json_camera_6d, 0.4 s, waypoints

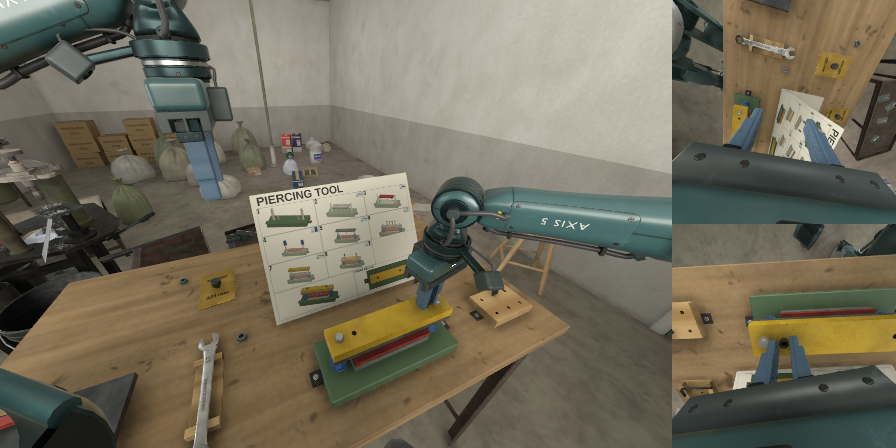R 175 145 432, 0 85 53, -85 28 -44, 17. L -173 -60 315, 0 85 53, -37 -49 79, 58. Base. Camera 474, 0 -85 -53
{"right": {"position": [0.175, 0.145, 0.432], "rotation": [0.526, 0.450, -0.722, -0.851, 0.281, -0.445], "gripper": 0.017}, "left": {"position": [-0.173, -0.060, 0.315], "rotation": [-0.931, 0.196, -0.308, -0.365, -0.493, 0.790], "gripper": 0.058}, "base": [0.000, 0.000, 0.000]}

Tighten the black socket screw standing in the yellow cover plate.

{"right": {"position": [0.174, 0.145, 0.432], "rotation": [-0.327, 0.499, -0.802, -0.945, -0.175, 0.275], "gripper": 0.000}, "left": {"position": [-0.173, -0.060, 0.315], "rotation": [-0.931, 0.196, -0.308, -0.365, -0.493, 0.790], "gripper": 0.058}, "base": [0.000, 0.000, 0.000]}
